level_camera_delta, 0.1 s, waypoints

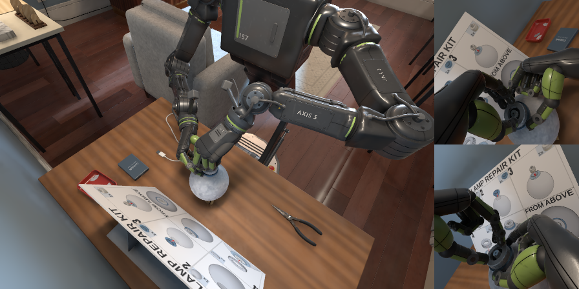R -4 554 332, 71 25 -65, -66 -6 -75, 28, tips 14 17 124, 15 74 125, 6 45 63, -10 43 56, -22 42 51. L 4 524 329, 0 100 -7, 89 3 46, 20, tips 15 -29 125, 24 -64 126, 6 -65 125, -10 -41 66, -21 -39 59. Base. Camera 699, 4 80 60, 100 -5 0

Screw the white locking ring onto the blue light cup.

R499500500501500500484t501521496i503480496m500499500r500500500l500500500 L499502501500410507499t500500500m500500501r500500500l500500500 B500500500
